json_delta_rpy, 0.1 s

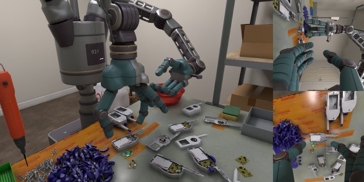R 772 -363 89, -1 -2 -100, 18 98 -2, 106, tips 0 -69 232, 37 164 207, 0 66 234, -37 164 207. L 718 -61 168, -12 -99 0, 0 0 100, 39, tips 0 35 231, 37 -33 234, 0 -33 234, -37 -33 234. Camera 1157 -752 415, -61 71 -35, 77 64 -2

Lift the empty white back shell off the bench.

{"right": {"position": {"x": 0.7, "y": 0.3, "z": -11.6}, "rotation": {"roll": -0.5, "pitch": 0.2, "yaw": 0.2}}, "left": {"position": {"x": 0.1, "y": 0.1, "z": 0.0}, "grip": 0.20}}
